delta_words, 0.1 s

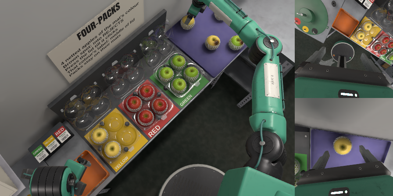R 222 1086 831, -12 98 16, 45 -9 89, 94. L -213 787 0, 0 100 0, 40 0 92, 110. Base. Camera 1193, 0 95 32, 100 0 0

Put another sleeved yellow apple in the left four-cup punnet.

R left 3 down 19 close 4 L right 0 B500500500
